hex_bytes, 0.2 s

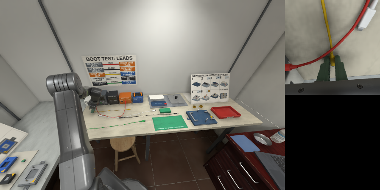R -464 651 622, -40 92 -5, 11 -1 -99, 9. Base. Camera 666, 0 60 80, 100 0 0

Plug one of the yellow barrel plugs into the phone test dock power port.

800800800800800800FFF800800800
